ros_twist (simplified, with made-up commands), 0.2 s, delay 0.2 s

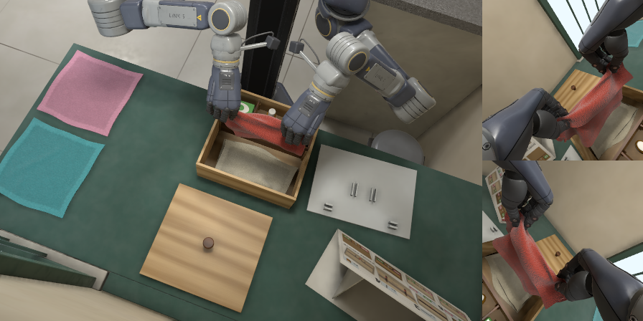R 456 30 278, 5 0 -100, 94 34 5, 0, tips 15 36 125, 21 52 126, 2 48 126, -13 47 122, -28 49 109. L 458 186 290, 5 0 -100, -94 34 -5, 0, tips 15 -39 125, 23 -53 127, 1 -51 126, -13 -47 121, -28 -49 109. Base. Camera 891 154 1130, -36 -6 -93, -33 94 7

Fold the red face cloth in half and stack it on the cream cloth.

right_twist: {linear: {x: -0.030, y: -0.114, z: 0.013}, angular: {x: -0.02, y: 0.03, z: 0.00}}
right_gripper: {position: 0.000}
right_thumb: {thumb_x: 0.000, thumb_y: 0.000, thumb_z: 0.000}
right_index: {index_x: 0.000, index_y: 0.000, index_z: 0.000}
right_middle: {middle_x: 0.000, middle_y: 0.000, middle_z: 0.000}
right_ring: {ring_x: 0.000, ring_y: 0.000, ring_z: 0.000}
right_little: {little_x: 0.000, little_y: 0.000, little_z: 0.000}
left_twist: {linear: {x: -0.027, y: -0.113, z: -0.012}, angular: {x: 0.00, y: 0.00, z: 0.00}}
left_gripper: {position: 0.000}
left_thumb: {thumb_x: 0.000, thumb_y: 0.000, thumb_z: 0.000}
left_index: {index_x: 0.000, index_y: 0.000, index_z: 0.000}
left_middle: {middle_x: 0.000, middle_y: 0.000, middle_z: 0.000}
left_ring: {ring_x: 0.000, ring_y: 0.000, ring_z: 0.000}
left_little: {little_x: 0.000, little_y: 0.000, little_z: 0.000}
cmd_vel: {linear: {x: 0.000, y: 0.000}, angular: {z: 0.00}}
